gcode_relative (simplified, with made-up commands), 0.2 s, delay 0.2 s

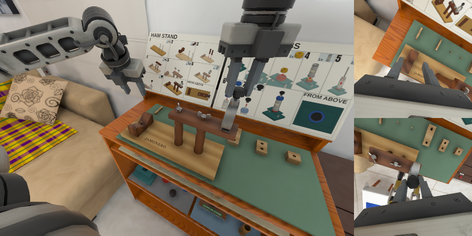R 416 32 293, -1 1 -100, 49 -87 -1, 30. L 432 356 210, 39 11 -91, 24 -97 -1, 50. Base. Camera 117 38 426, 70 34 -62, 44 -90 0

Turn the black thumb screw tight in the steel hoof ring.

T1 G91 G1 X-0.1 Y0.2 Z-0.3 A0.2 B0.1 C-25.3 S25.8
